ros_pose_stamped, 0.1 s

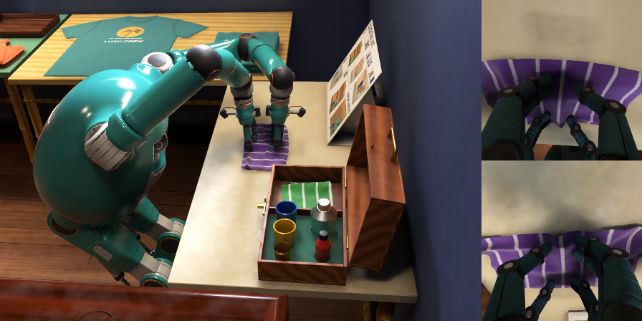R 408 137 818, 9 1 -100, -5 100 1, 33, tips 0 -25 146, 12 26 146, -12 24 146. L 494 140 822, -9 0 -100, 6 -100 -1, 31, tips 0 24 146, 12 -24 146, -12 -24 147. Base. Camera 640 -1384 1825, -14 81 -57, 99 13 -6
right_pose: {position: {x: 0.4084, y: 0.1373, z: 0.8181}, orientation: {x: -0.024, y: 0.999, z: 0.004, w: 0.044}}
right_gripper: {position: 0.0328}
right_thumb: {thumb_x: 0.0000, thumb_y: -0.0249, thumb_z: 0.1456}
right_index: {index_x: 0.0115, index_y: 0.0264, index_z: 0.1462}
right_middle: {middle_x: -0.0115, middle_y: 0.0236, middle_z: 0.1464}
left_pose: {position: {x: 0.4935, y: 0.1397, z: 0.8218}, orientation: {x: -0.999, y: -0.028, z: 0.044, w: 0.003}}
left_gripper: {position: 0.0310}
left_thumb: {thumb_x: 0.0000, thumb_y: 0.0245, thumb_z: 0.1457}
left_index: {index_x: 0.0115, index_y: -0.0235, index_z: 0.1465}
left_middle: {middle_x: -0.0115, middle_y: -0.0236, middle_z: 0.1467}
base: {forward: 0.0000, left: 0.0000, turn_left: 0.000}

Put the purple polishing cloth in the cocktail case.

right_pose: {position: {x: 0.4084, y: 0.1372, z: 0.8161}, orientation: {x: -0.025, y: 0.999, z: 0.001, w: 0.045}}
right_gripper: {position: 0.0242}
right_thumb: {thumb_x: 0.0000, thumb_y: -0.0199, thumb_z: 0.1456}
right_index: {index_x: 0.0115, index_y: 0.0225, index_z: 0.1462}
right_middle: {middle_x: -0.0115, middle_y: 0.0186, middle_z: 0.1464}
left_pose: {position: {x: 0.4937, y: 0.1398, z: 0.8218}, orientation: {x: -0.999, y: -0.028, z: 0.044, w: 0.003}}
left_gripper: {position: 0.0220}
left_thumb: {thumb_x: 0.0000, thumb_y: 0.0195, thumb_z: 0.1456}
left_index: {index_x: 0.0115, index_y: -0.0185, index_z: 0.1465}
left_middle: {middle_x: -0.0115, middle_y: -0.0186, middle_z: 0.1467}
